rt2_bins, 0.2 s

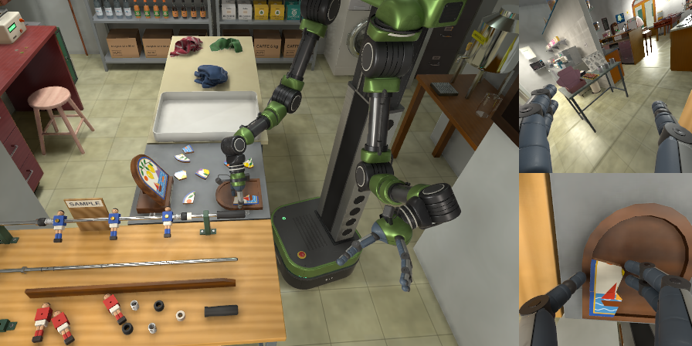R 518 134 34, 0 1 -100, -7 -100 -1, 53, tips 0 -36 145, 12 34 146, -12 35 147. L 387 738 417, 79 58 -18, 47 -77 -42, 126, tips 0 75 145, 12 -74 147, -12 -74 147. Base. Camera 769 1010 1082, -26 -67 -70, -95 32 4

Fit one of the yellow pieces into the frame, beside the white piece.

0 130 126 134 128 128 128 147 128 128 128 128 128 128 128 128 128 128 128 128 128 128 128 0 128 128 128 128 128 128 128 128 128 128 128 128
